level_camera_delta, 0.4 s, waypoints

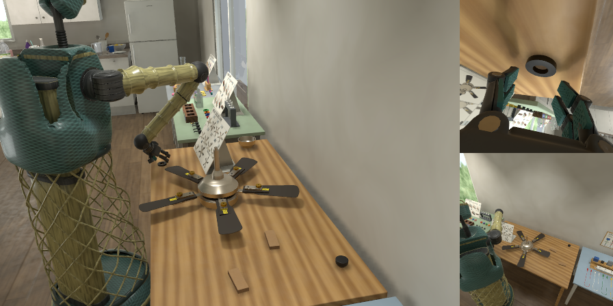R -441 901 2134, 28 69 67, -92 -1 39, 72. Base. Camera 1708, -2 39 92, 100 4 0

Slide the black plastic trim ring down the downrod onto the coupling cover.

R501516500500500500500 B500500500
